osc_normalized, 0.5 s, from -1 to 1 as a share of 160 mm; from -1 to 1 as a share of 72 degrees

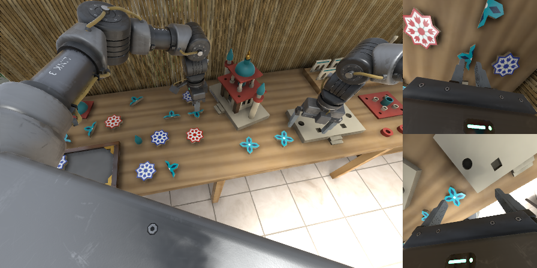R 601 -241 87, 0 0 -100, 5 -100 0, 110. L 605 195 52, -1 0 -100, 83 56 -1, 24. Base. Head 17 57. Camera 117 20 640, 51 16 -84, 30 -96 0

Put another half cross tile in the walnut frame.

[0.000, 0.000, 0.000, 0.000, 0.000, 0.000, -1.00, 0.051, -0.092, -0.095, -0.001, 0.005, 0.007, 0.56, 0.000, 0.000, 0.000, 0.000, 0.000]
